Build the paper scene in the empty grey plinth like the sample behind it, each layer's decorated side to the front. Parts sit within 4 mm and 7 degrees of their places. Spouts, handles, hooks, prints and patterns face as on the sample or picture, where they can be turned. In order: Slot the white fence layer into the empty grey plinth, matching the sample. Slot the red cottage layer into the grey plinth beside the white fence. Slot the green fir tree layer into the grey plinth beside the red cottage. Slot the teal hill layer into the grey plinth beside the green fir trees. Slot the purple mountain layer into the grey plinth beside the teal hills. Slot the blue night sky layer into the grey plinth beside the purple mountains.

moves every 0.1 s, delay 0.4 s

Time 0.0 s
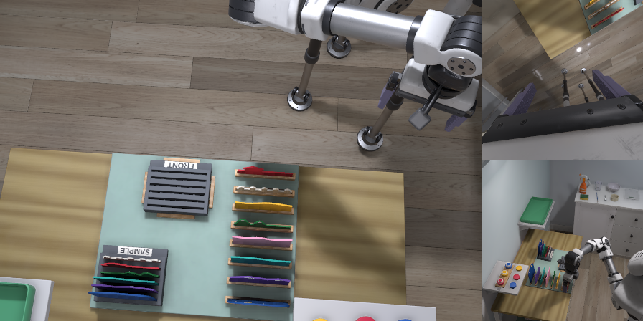C572 R577729343497600499406497535110e507704387

hold
B501499500
B502495500
B504490500
B506485500
B508481500
B510477500
B511472500
B513468500
B514465500
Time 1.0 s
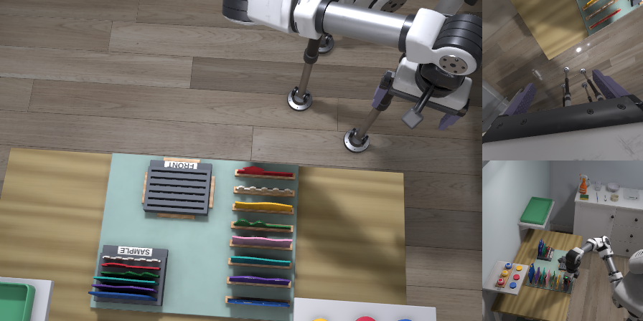C572 R573729343497600499406497535110e503704388

B516463500
B517460500
B518458500
B518456500
B519455500
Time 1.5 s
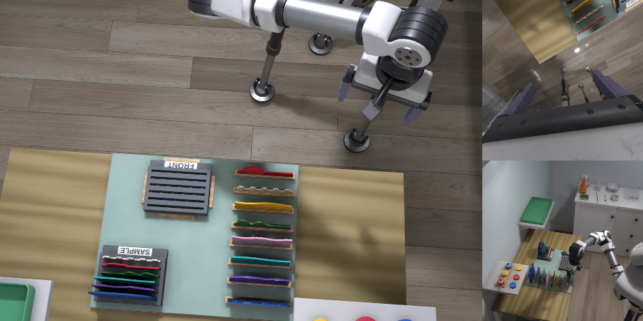C572 R557729346497600499406497535110e487704391

B519454500
B519455500
B518456500
B518457500
B517458500
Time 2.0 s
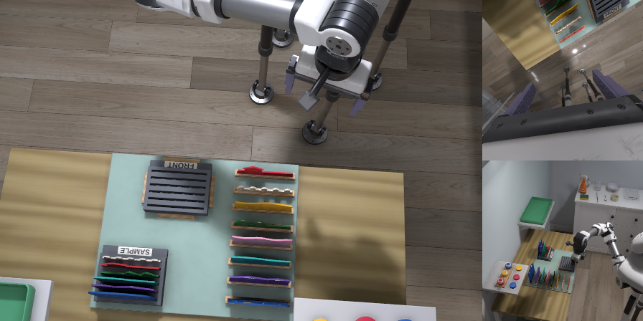C572 R533729351497600499406497535110e464704395

B516460500
B515463500
B514466500
B513470500
B511474500
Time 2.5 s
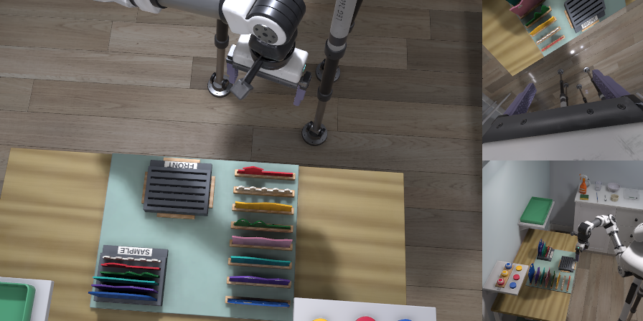C572 R509729355497600499406497535110e439704400

B509478500
B507482500
B506487500
B504492500
hold
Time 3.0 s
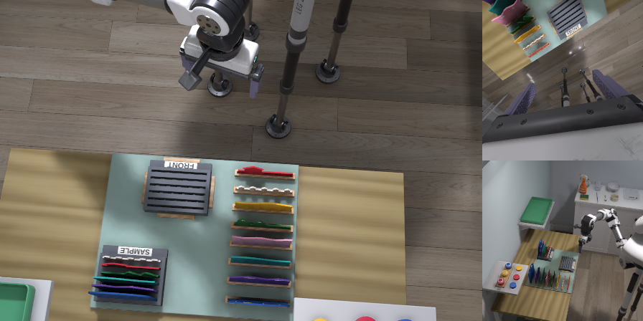C572 R491729359497600499406497535110e421704403

hold
hold
R500498500
R500494500e500494500
R500487500e500487500
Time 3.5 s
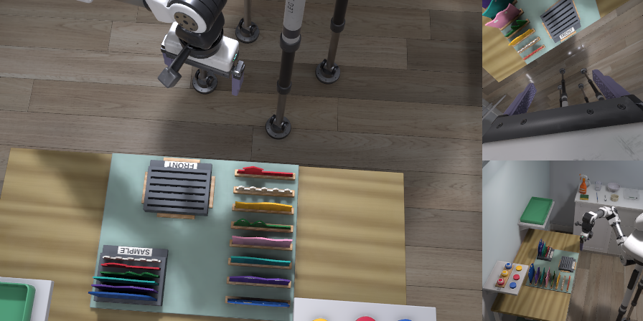C572 R484729360497600499406497535110e415704404

R500480500e500480500
R500475500e501477500
R500474500e501476500
R500476500e501477500
R500478500e500478500
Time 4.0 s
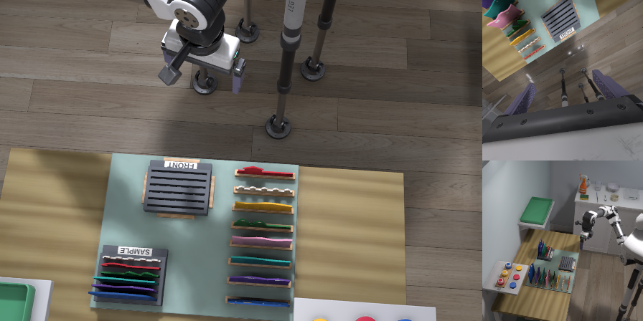C572 R484726360497600499406497535110e415702404

R500479500e500479500
R500479500e500479500
R500480500e500479500
R500479500e500479500
R500480500e500480500
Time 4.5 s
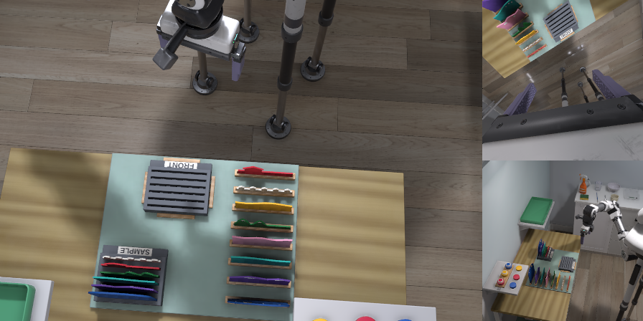C572 R484713360497600499406497535110e415690404

R500481500e500480500
R500481500e499480500
R500481500e499480500
R500485500e498482500
hold
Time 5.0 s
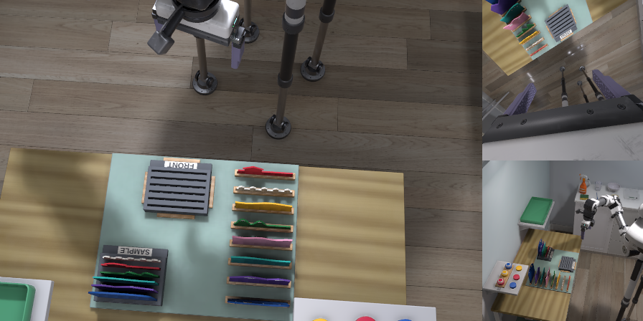C572 R484702360497600499406497535110e415679404

R500498500
hold
hold
hold
R500500499498497500460
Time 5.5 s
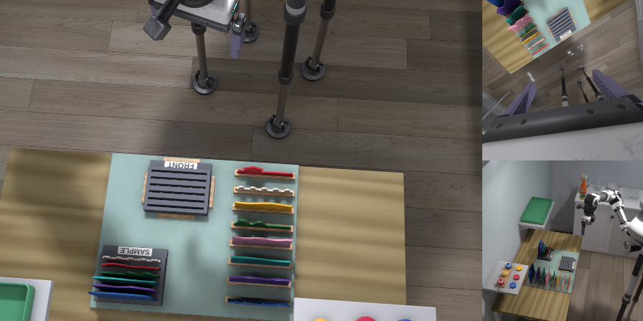C572 R484694360497600499406497535110e415670404

R500502497496493501460
R500506494494488502460
R500510490492484502500
R501514487491482501460
R501516486491482501460
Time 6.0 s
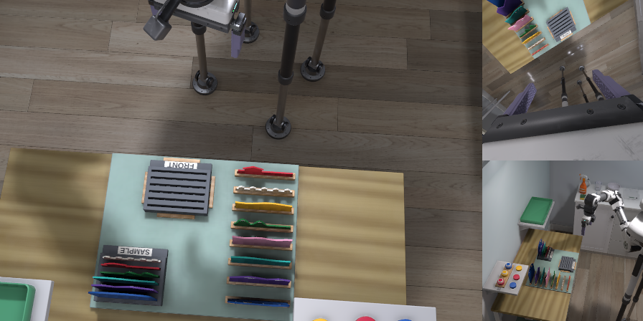C572 R484694360497600498406498533110e415670404

R502518485491483500460
R502519484491483500460e491512505
R503519483490483499474e490513507
R503519483490482499500e489521503
R503521483491482498500
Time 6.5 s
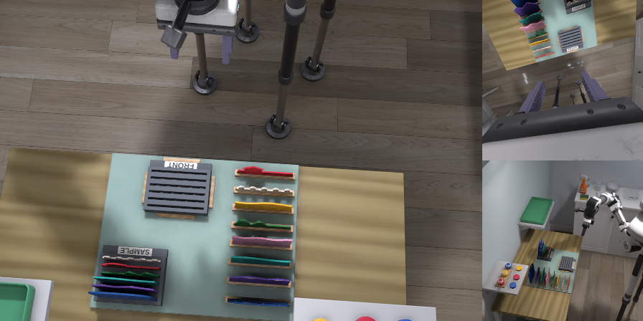C572 R485700355497599484400498506063e412678402

R503522483491483497500
R504522484491483496500
R504522484492483496500
R504522484492482496500
R504522485492482496500
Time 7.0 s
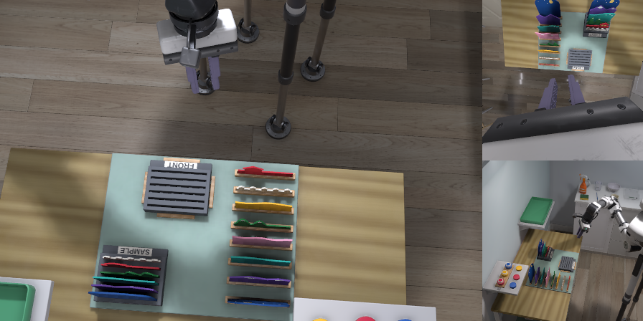C572 R486709347505595469402498478022e407688402

R504522488492483495500
R505523490493483494500
R506523492493483494500
R506523495493483494500
R507523499494482493500
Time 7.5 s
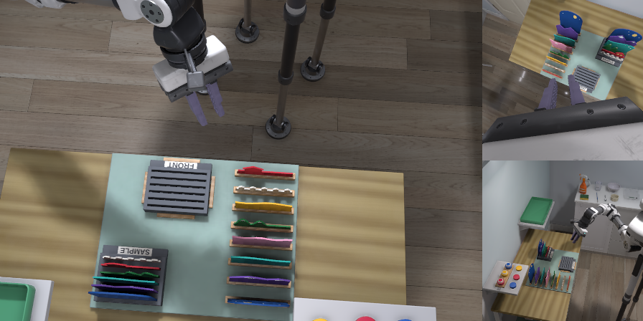C572 R488722338525588460416499446022e402708403

R507522503495482493500
R507520505496483493500
R507516507496485493500e507538511
R505510505497488494500
R503504504498491496500
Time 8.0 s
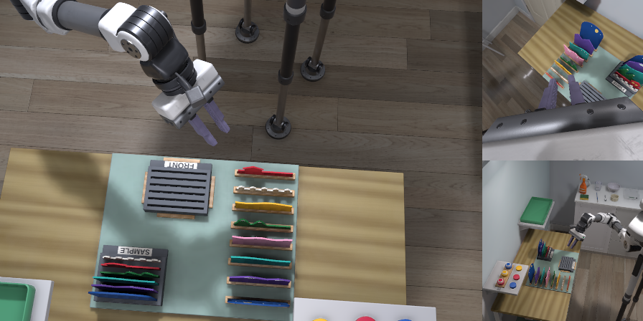C572 R492734335547579461437499422022e402731407

R501501502499495498500
hold
hold
R500503499500498500500
R500508499500496500500
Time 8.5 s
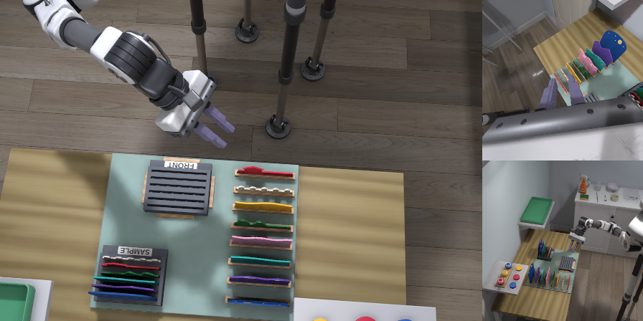C572 R494741337564570470458500409022e405747412

R500516498500495500500
R500524496500494500500
R499534494500493500500
R499543493500492499500
R499549493500491499500
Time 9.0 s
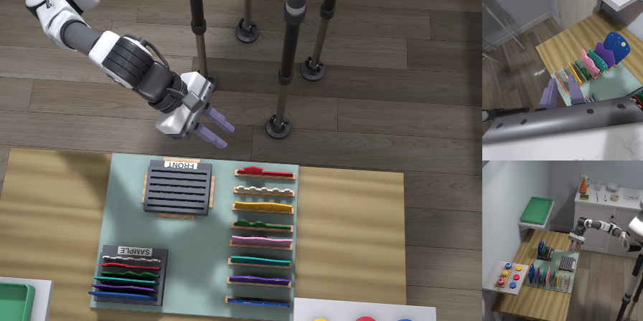C572 R495742337566570472462500408022e405748412

R499552492500491500500
R500551492500491500500
R501548493500492500500
R502543494500492500500
R503537495500493500500e511513496
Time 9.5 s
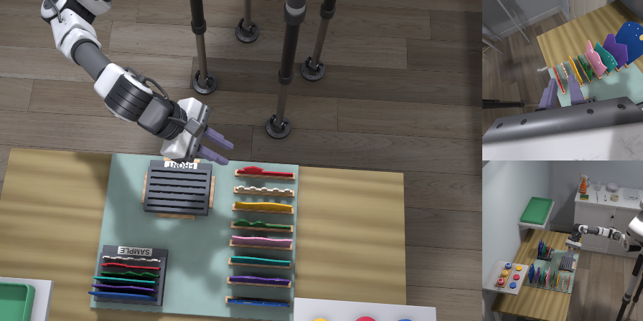C572 R494761334570569481475500403022e410759415

R505528496500494500500e510510495
R507521498500495501500e508507494
R507513499e505503495
R506508499500499500500
hold
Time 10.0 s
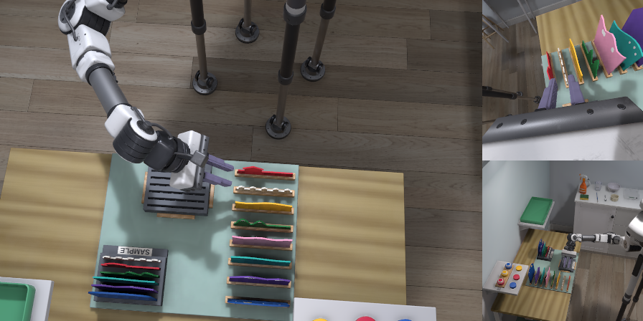C572 R495785331573568492489500401022e415768415

R501501500
hold
hold
R502503500
R506507499
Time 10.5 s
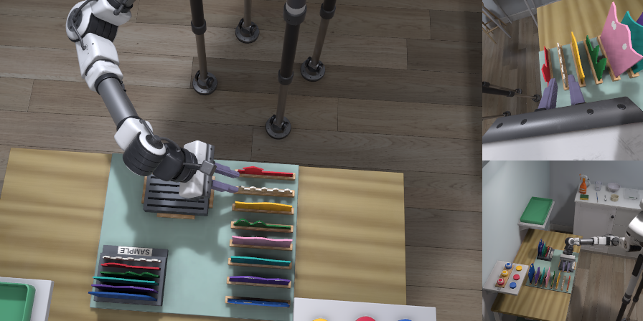C572 R498791330573568496494500400022e418770413

R512512499
R515515498
R517515499
R515514499500500500490
R512510499
R507507500
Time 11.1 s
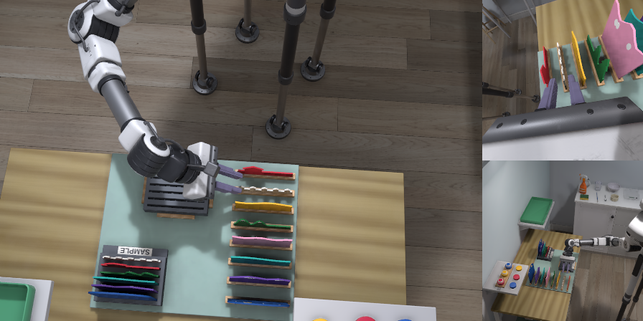C572 R500793330573568496494500400022e419771412

R503504500
hold
hold
R500500500500500500488
hold
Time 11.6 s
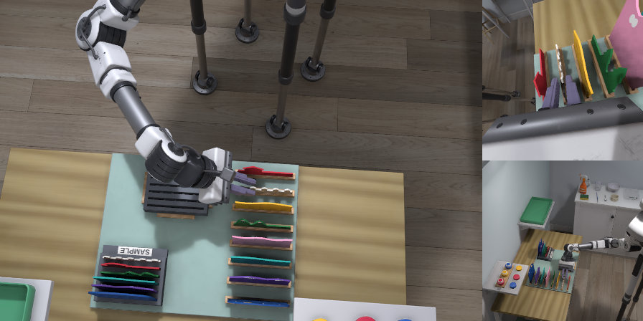C572 R507800329573568496494500400012e423774411

hold
hold
hold
hold
R500494500
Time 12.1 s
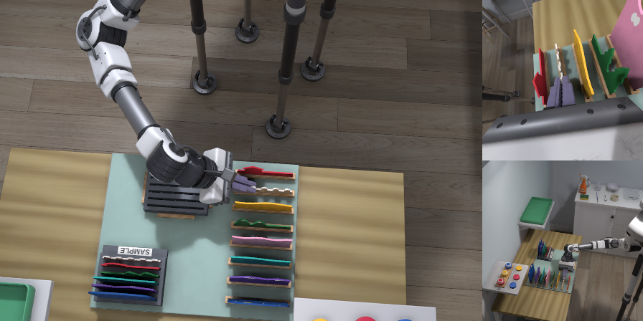C572 R507801329573568496494500400003e423774411

R500489500
R496484501
R488482502500500501500
R474482505
R461485508500500501500
R451487510500500502500e484492522
R446488512501500502500
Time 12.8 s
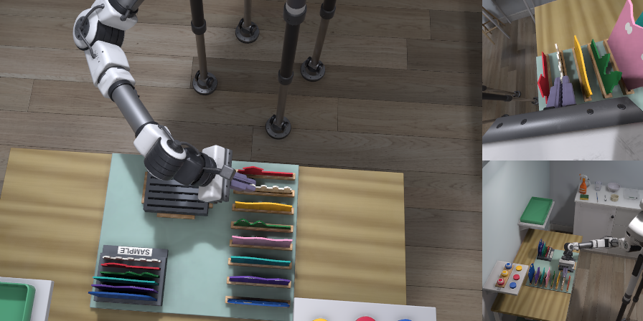C572 R506796330573569496494500400003e422772410

R446490512501500502500
R448493511
R454496509500500502500
R460498508
R469502507501499502500
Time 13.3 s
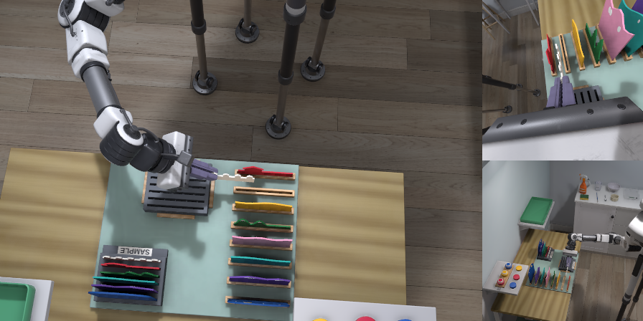C572 R484788334571571495493500400003e414768419

R476506505
R487508502
R495508501500500501500
R500506500
hold
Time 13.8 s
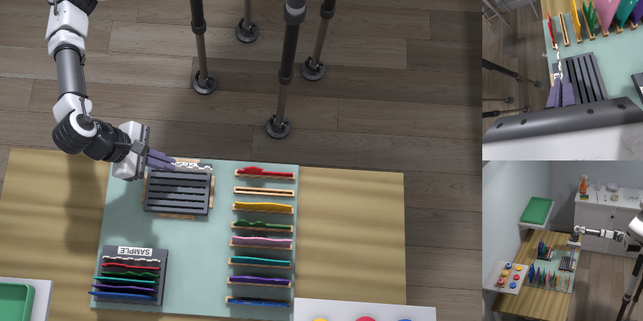C572 R463787339569573496494500400003e409763428

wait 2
R500501500
R499503500
R499505500
R499506500
R500506500
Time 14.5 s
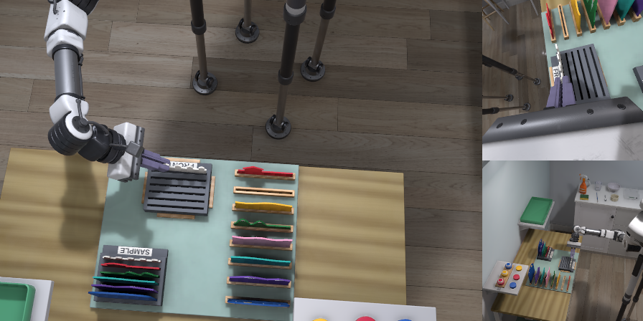C572 R460790339568573496494500400003e408763429

R500505500
R501505500500500499500
R501505500500500498500
R500505500500500498500
R499505500500500497500
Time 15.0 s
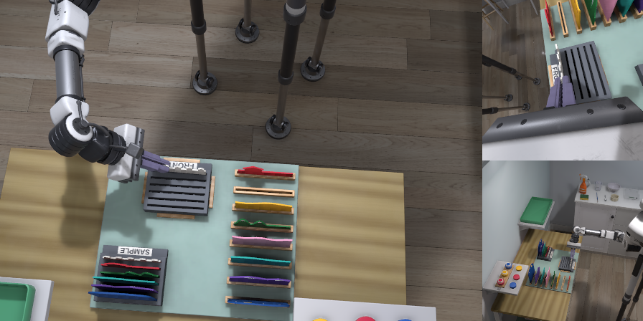C572 R460793339568573496494500400003e409764430

R499505500500500497500
R499505500500500498500
R499506500500500498500
R499505500500500498510
R500503500500500498506
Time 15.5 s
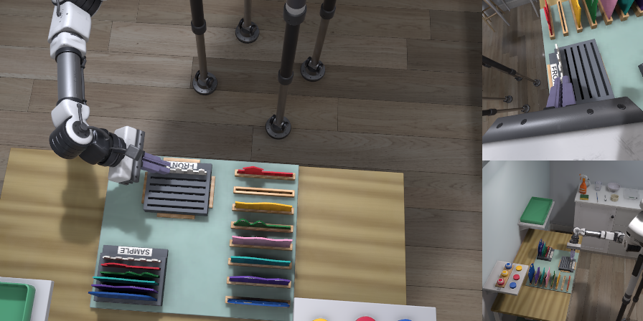C572 R460795339570571496494500400003e410766430

hold
R500501500500500500500
hold
R500500500
hold
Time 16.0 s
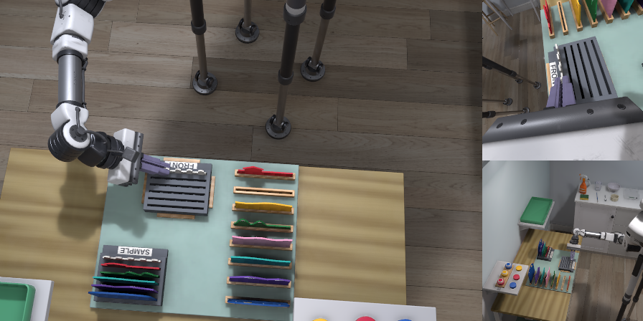C572 R460798339573568496494501400005e411768431

hold
R498495500500500500514
R496490501e499499500
R499485500
R506483500
R520481499
R535482500
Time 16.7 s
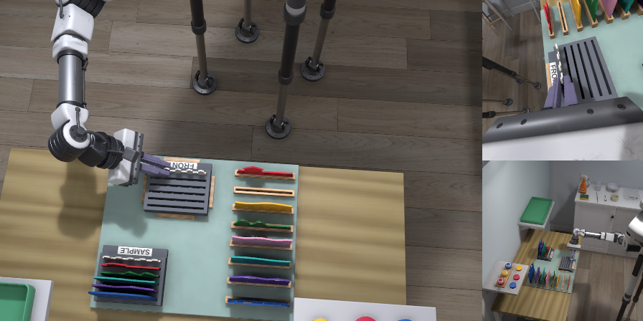C572 R460797339573568496494501400008e411767431

R547485500499501500500
R553489501
R554492501500500500500
R552495501
R546500501e511508484
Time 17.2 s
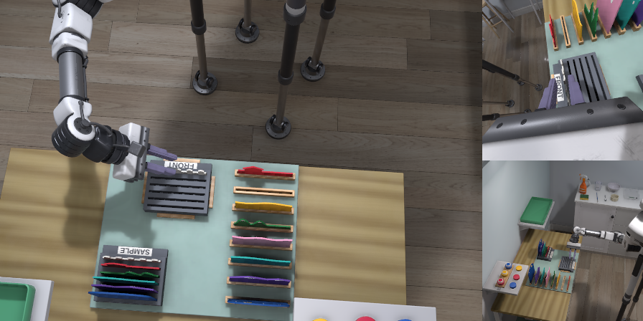C572 R467788339573568496494501400022e410766429

R539503501
R531506500
R524508500
R515508499
R508506499
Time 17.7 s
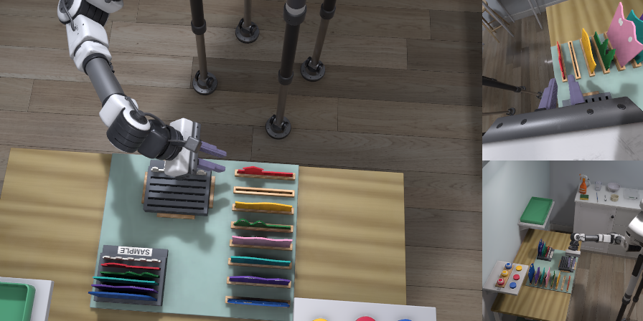C572 R493785340572569496494500400022e414769421

R503504500
hold
R500500500
hold
R501500500
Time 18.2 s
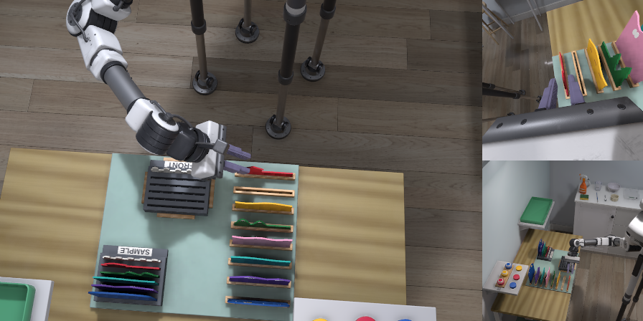C572 R504788339573569496494500400022e418771417

R504503500
R508508500
R513513499
R517515499500500500490
R515513499
R510510499
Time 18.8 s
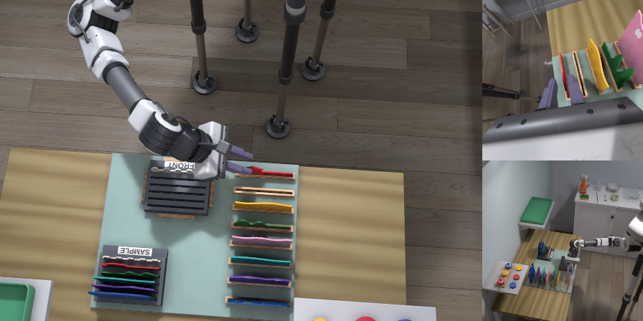C572 R505789339573568496494500400022e418772417

hold
hold
R500500500
R500500500500500500488
hold
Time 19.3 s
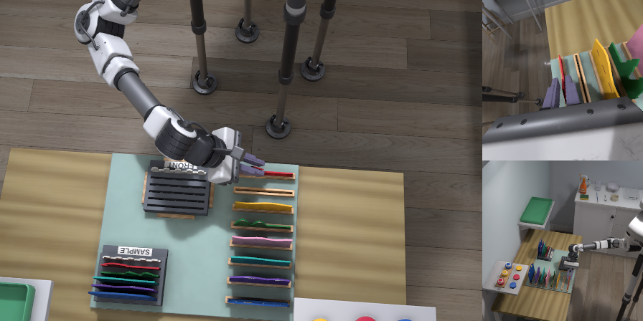C572 R512796339573568496494500400012e421775415

hold
hold
hold
hold
R500495500
R499489500
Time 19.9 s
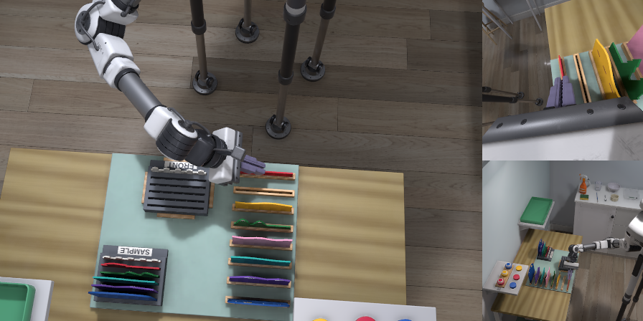C572 R512796339573568496494500400003e421775415

R495482499
R488477498500500501500
R474474496e489488500
R461474494500500501500e487486504
R451478492500500501500e484484507
R447483492500500502500e484483508
R445490493500500502500e486485510
